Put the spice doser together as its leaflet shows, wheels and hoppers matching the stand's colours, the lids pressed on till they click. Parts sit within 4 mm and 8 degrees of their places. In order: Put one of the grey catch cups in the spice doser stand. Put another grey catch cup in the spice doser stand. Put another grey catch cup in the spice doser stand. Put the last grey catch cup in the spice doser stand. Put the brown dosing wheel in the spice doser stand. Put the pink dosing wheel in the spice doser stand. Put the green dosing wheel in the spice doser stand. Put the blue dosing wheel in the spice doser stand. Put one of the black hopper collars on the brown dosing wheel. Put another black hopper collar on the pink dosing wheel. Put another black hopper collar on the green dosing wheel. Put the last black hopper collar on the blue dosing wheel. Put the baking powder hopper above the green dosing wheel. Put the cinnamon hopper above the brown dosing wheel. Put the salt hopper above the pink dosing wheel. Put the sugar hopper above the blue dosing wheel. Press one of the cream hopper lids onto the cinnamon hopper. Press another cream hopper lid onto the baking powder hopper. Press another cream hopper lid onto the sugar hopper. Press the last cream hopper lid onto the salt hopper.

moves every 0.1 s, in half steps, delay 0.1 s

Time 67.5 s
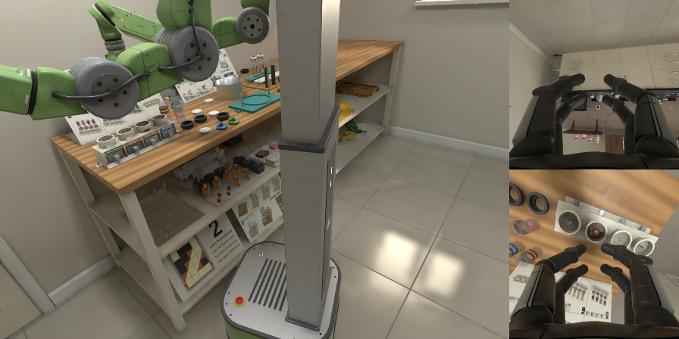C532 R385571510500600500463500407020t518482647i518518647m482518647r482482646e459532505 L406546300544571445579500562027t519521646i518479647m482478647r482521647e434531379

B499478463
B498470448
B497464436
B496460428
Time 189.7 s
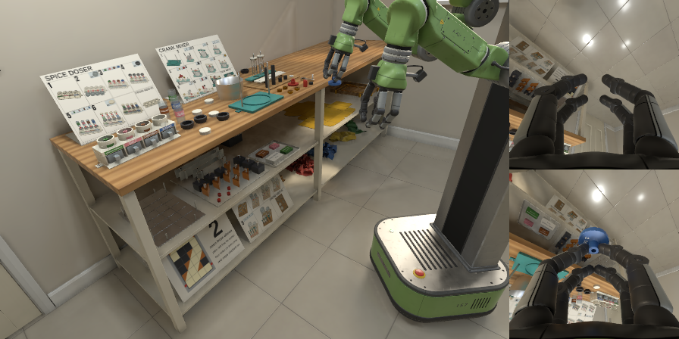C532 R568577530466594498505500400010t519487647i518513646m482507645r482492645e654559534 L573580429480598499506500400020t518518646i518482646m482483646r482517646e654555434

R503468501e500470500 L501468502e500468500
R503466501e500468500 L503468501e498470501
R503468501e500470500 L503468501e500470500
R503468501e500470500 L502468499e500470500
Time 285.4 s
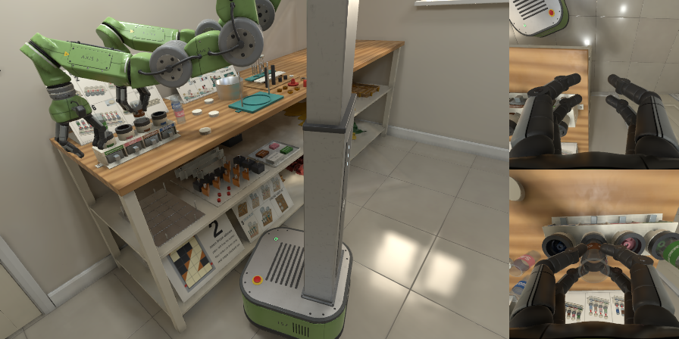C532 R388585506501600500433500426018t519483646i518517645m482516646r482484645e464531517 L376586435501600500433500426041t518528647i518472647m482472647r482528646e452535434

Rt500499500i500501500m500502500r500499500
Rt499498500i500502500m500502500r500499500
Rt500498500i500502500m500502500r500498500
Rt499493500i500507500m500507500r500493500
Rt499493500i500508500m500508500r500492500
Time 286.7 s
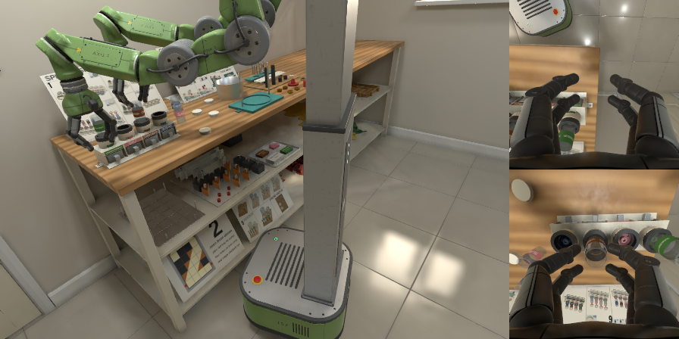C532 R389575508500600500433500426036t518474647i518526647m482526647r482474647e464528517 L382585445500600500433500426045t518531647i518470647m482469647r482531646e458535437

R564464604 L578482623
R570488617 L576484627
R572506620 L569482631e518496531
R571518618 L561482634e504496537
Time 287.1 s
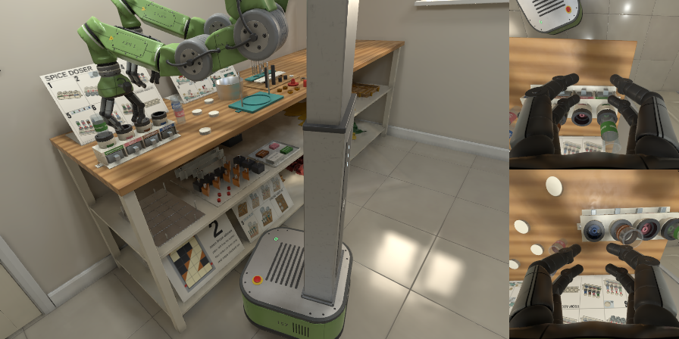C532 R400566526500600500433499426036t518474647i518526647m482526647r482474647e473529526 L397581469500600499433499426045t518531647i518470647m482469647r482531646e468534442

R570526617 L552482637
R569530615 L542484640
R571534614 L533484641
R571534614 L523482644
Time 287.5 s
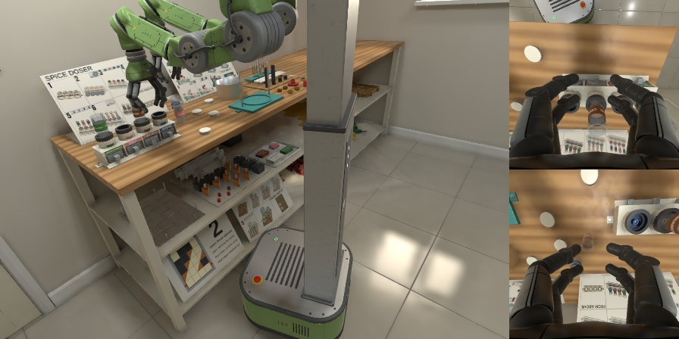C532 R413570550500600499433499426036t518474647i518526647m482526647r482474647e484533534 L407578497500600499433499426045t518531647i518470647m482469647r482531646e467531451

R571534614502500499500 L517482646
R569534615 L508486646
R569534612 L505498644
R568534611 L503518641
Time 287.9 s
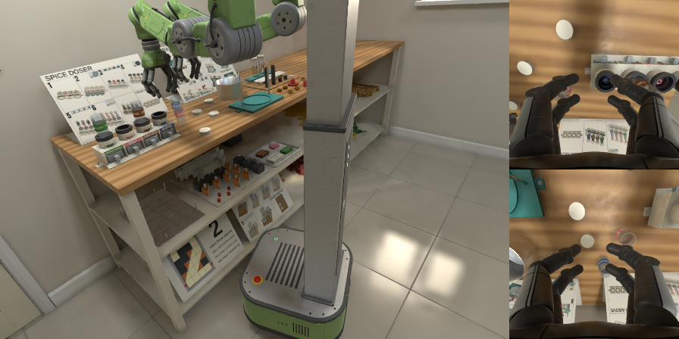C532 R427577573500600499433499426036t518474647i518526647m482526647r482474647e493537541 L410575526501600498433500426045t518531647i518470647m482469647r482531646e460525469

R563530602e512506521 L502542620e472488589
R556526590e509498518 L503562587e481506565
R547520570 L502568550
R535512551 L501560521
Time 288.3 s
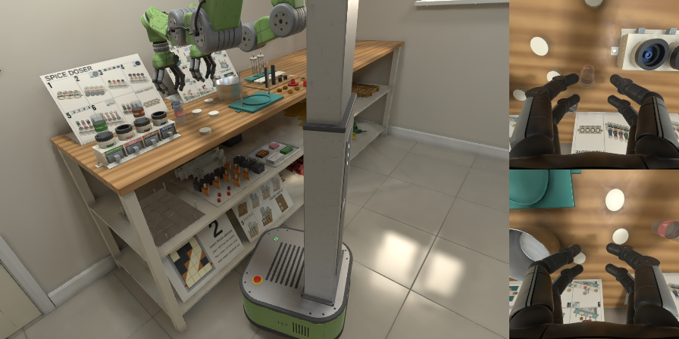C532 R439584595500600499433500426036t518474647i518526647m482526647r482474647e498539548 L411584551502600498433500426045t518531647i518470647m482469647r482531646e453521487

R522506529 L500540504
R511502510 L501520497
R503498501
hold
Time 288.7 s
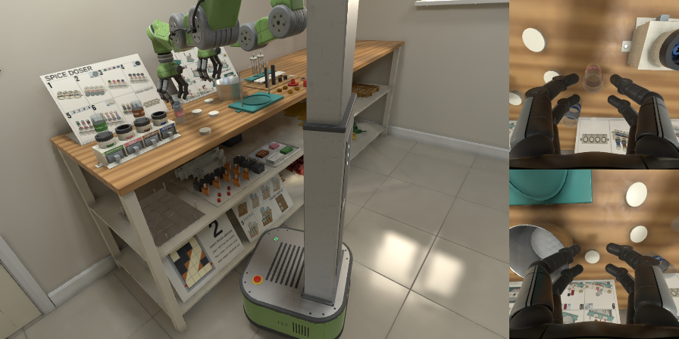C532 R444586603500600500433500426036t518474647i518526647m482526647r482474647e499539551 L411593554501600499433500426045t518531647i518470647m482469647r482531646e453523490

L501498497
hold
hold
R500498493 L500498493
hold
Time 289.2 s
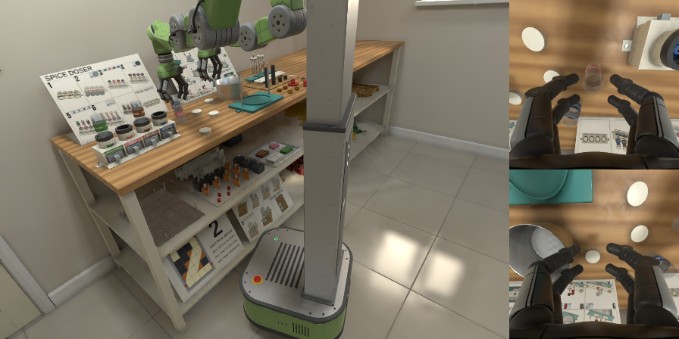C532 R444586603500600500433500426036t518474647i518526647m482526647r482474647e499539551 L411593554501600500433500426045t518531647i518470647m482469647r482531646e453523489

hold
L501498497
hold
hold
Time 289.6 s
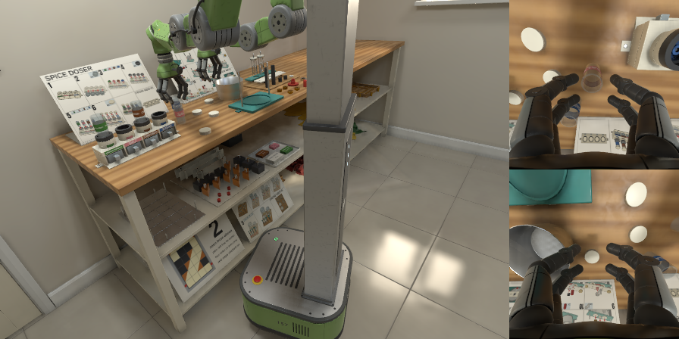C532 R444586602500600500433500426036t518474647i518526647m482526647r482474647e499540551 L410593553501600500433500426045t518531647i518470647m482469647r482531646e453524489

L503502501501498502500
L504506502
L504518502
L503530501
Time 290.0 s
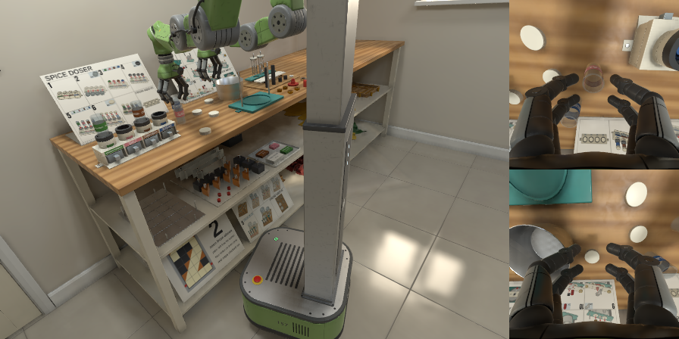C532 R444586602500600500433500426036t518474647i518526647m482526647r482474647e499540551 L411594554500600500434500425045t518531647i518470647m482469647r482531646e453524489

L503542501
L502544499
L501538497
L501526497
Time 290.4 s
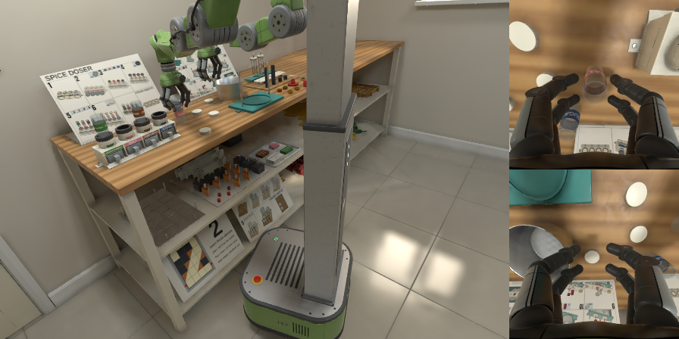C532 R444586602500600500433500426036t518474647i518526647m482526647r482474647e499540551 L411602555500600500434500425045t518531647i518470647m482469647r482531646e452525491

L502512496
L502502496
hold
hold
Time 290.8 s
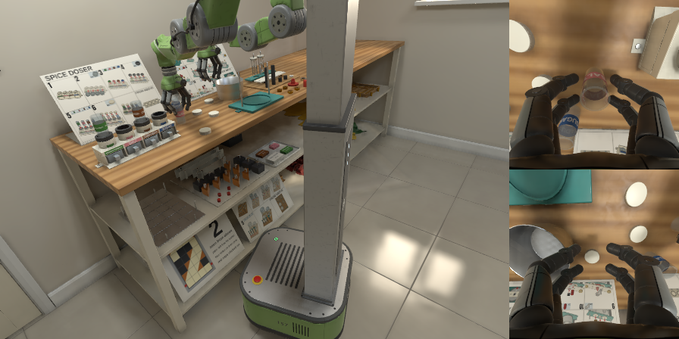C532 R444586602500600500433500426036t518474647i518526647m482526647r482474647e499540551 L411605555500600500434500425045t518531647i518470647m482469647r482531646e452527491

Rt500498500i500502500m500502500r500498500 Lt500497500i500503500m500503500r500498500
Rt500496500i500504500m500505500r500496500 Lt500491500i500509500m500509500r500492500
Ri500504500 Lt500487500i500512500m500512500r500489500
Lt500489500i500511500m500512500r500489500
Lt500494500i500506500m500505500r500496500
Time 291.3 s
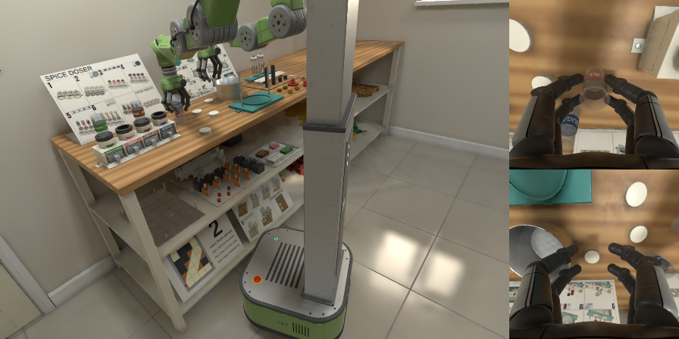C532 R444586602500600500433500426043t518470647i518529647m482530647r482470647e499540551 L411605555500600500434500425026t518520647i518478647m482478647r482523646e452527491

Lt500499500i500504500m500501500r500496501
Lt500493498i500509497m500509497r500493498
Lt500483492i500524489m500524489r500477490
R499498498 L502496496t500481492i500525488m500527488r500476489
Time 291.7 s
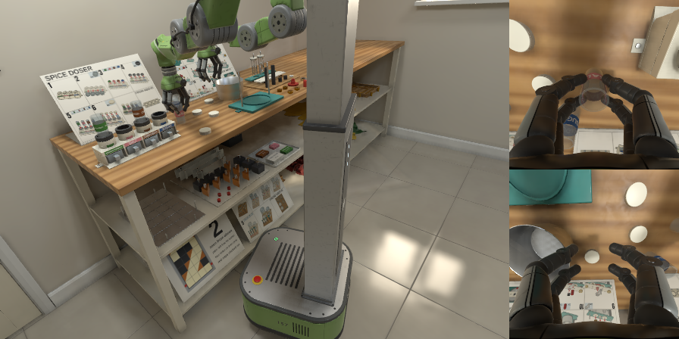C532 R444586602500600500433500426044t518470647i518530647m482531647r482470647e499540551 L411605555500600500434500425019t519517647i518482647m482482647r482519647e452527491

R491496493 L501476497t500485494i500519492m500520492r500482493
R481494488 L499450494t499487495i500518493m500518493
R470492481 L496420486
R461492477 L492400475501500502500t499486494m500519492
